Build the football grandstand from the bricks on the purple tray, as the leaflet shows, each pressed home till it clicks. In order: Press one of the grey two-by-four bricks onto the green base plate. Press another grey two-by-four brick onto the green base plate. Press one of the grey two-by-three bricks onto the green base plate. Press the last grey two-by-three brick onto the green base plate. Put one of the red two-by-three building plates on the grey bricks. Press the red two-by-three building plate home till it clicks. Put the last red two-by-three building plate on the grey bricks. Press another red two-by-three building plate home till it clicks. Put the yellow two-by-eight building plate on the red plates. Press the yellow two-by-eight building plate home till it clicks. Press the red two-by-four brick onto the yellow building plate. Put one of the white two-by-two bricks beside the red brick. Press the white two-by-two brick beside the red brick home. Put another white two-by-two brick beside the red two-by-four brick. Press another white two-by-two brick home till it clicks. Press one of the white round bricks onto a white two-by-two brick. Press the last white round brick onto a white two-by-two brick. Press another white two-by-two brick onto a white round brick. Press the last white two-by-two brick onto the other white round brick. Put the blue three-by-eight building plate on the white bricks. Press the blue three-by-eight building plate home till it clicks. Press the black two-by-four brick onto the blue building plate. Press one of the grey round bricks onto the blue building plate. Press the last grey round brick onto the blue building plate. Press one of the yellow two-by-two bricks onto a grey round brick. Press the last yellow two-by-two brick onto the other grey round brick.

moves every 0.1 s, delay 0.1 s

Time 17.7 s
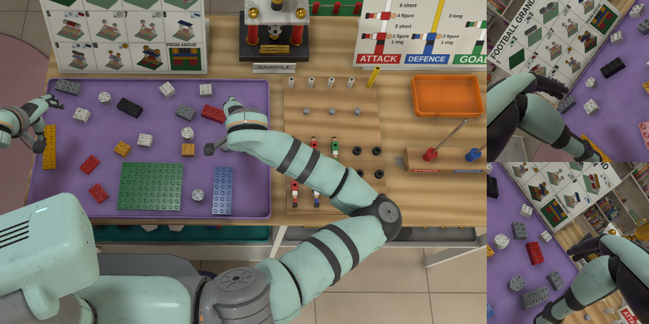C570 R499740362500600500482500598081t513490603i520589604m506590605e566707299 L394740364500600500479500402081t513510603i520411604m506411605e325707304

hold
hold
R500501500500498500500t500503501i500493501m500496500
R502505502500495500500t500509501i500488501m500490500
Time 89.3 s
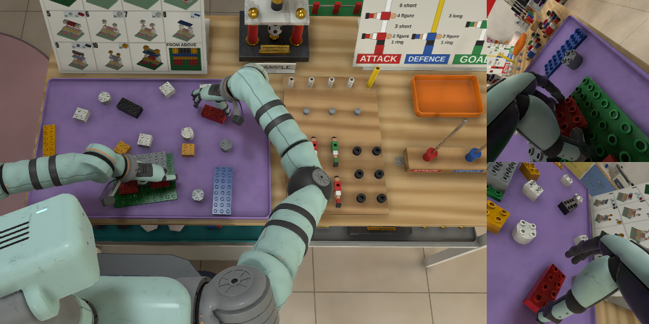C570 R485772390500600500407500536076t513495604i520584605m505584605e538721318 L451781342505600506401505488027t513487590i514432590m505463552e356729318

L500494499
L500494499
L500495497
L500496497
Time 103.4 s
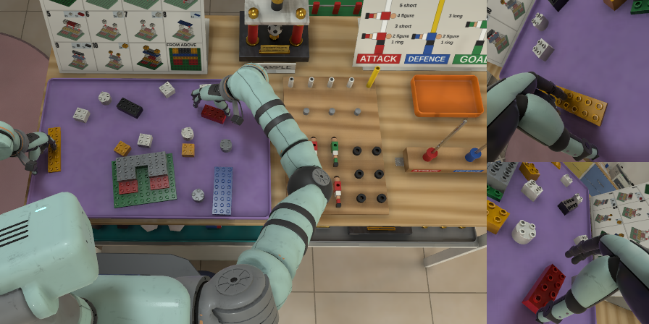C570 R485772390500600500407500536076t513495604i520584605m505584605e538721318 L378777356489595472466469411049t513503605i512418605m505464562e322701302

L512499494
L508498495i501500500
L503496497
L499494500i501500500
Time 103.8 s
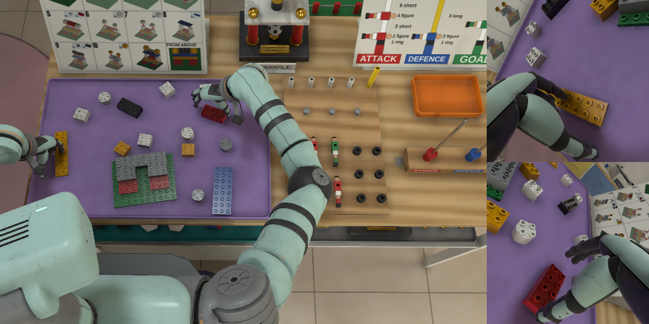C570 R485772390500600500407500536076t513495604i520584605m505584605e538721318 L382777354489595472466469411049t513503605i513419605m505464562e323703303

L498488500
L499485499
L500490499
hold
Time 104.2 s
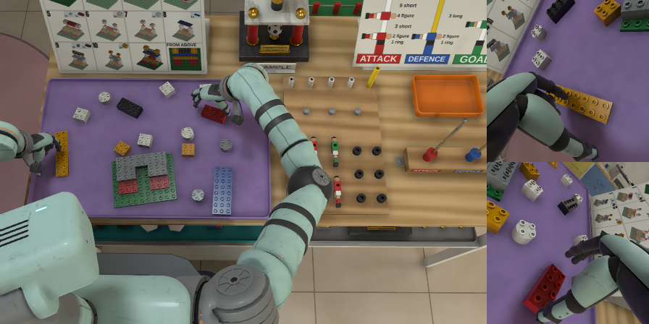C570 R485772390500600500407500536076t513495604i520584605m505584605e538721318 L381772354489595471466469411049t513503605i513419605m505464562e322700303

hold
hold
L501498500500502499500t500497497i499505494
L501498501501506498500t500492492i499511487
L501499502503510497500t500488487i500511487
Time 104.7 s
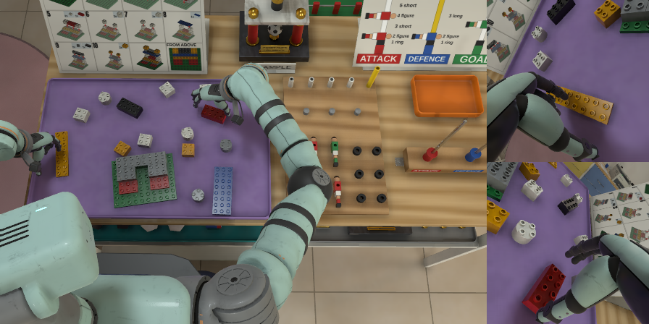C570 R485772390500600500407500536076t513495604i520584605m505584605e538721318 L382772354489595471465469412047t513502604i513421605m505464562e322700303

L501499502503514496500t500489488i501507491
L502499503503516495500t499497494
L502500504503517495500t500498497
L502500504503518495500t500499499
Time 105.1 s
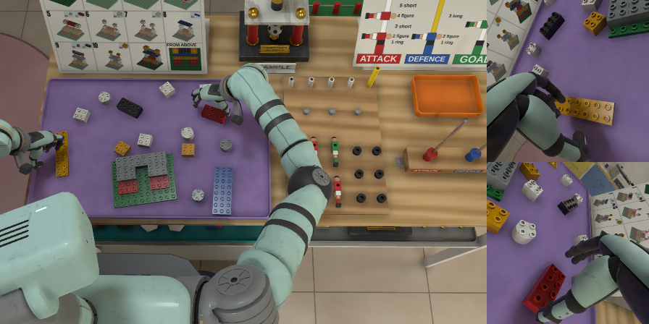C570 R485772390500600500407500536076t513495604i520584605m505584605e538721318 L382772356490597477446476420029t513489592i513433591m505464562e321700301

L502499503502518494500
L502499503502518494500
L502500504502517494500
L502500504501517494500
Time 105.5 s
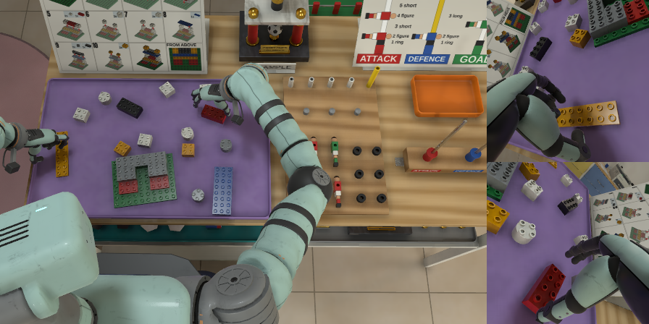C570 R485772390500600500407500536076t513495604i520584605m505584605e538721318 L383773358493598483424484437028t513488591i513433591m505464562e322701301

L502500504500518494500
L502500504500518494500
L502499504500518494500
L502500504499517494500
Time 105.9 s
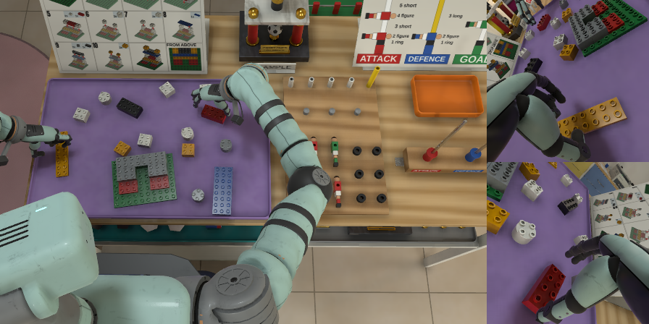C570 R485772390500600500407500536076t513495604i520584605m505584605e538721318 L384773360498599485409492460028t513488591i513433591m505464562e324705303

L502500504499515495500
L501499503500512497500
L501499501500507498500
L501499499500503499500
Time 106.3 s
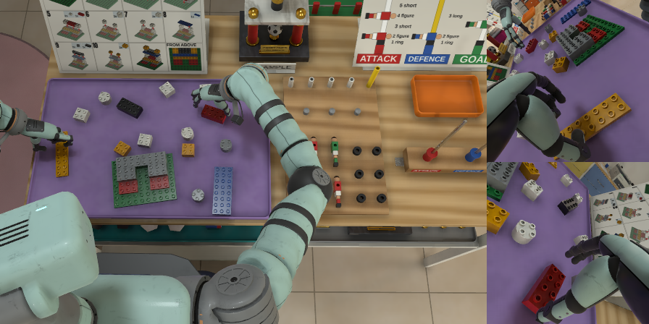C570 R485772390500600500407500536076t513495604i520584605m505584605e538721318 L385774362502599484402499482028t513488591i513433591m505464562e328710306

hold
L500498499
hold
L500499499
L500505499
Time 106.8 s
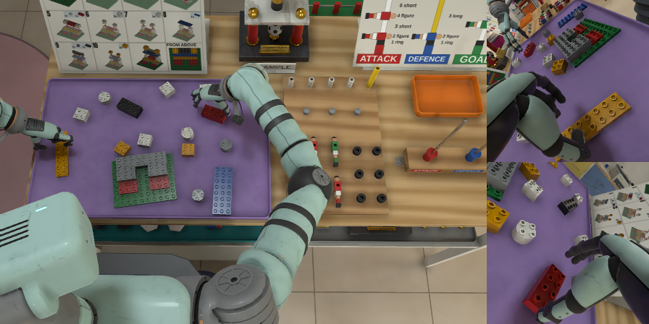C570 R485772390500600500407500536076t513495604i520584605m505584605e539721318 L385774363503599484401500485028t513488591i513433591m505464562e328710307

L500512499
L500516498
L500518499
L500515499
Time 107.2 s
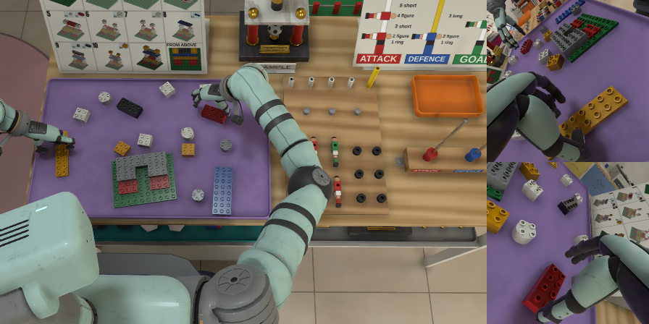C570 R485772390500600500407500536076t513495604i520584605m505584605e538721318 L384778363503599483401500485028t513488591i513433591m505464562e330713307

L501510499
L500504499
hold
hold
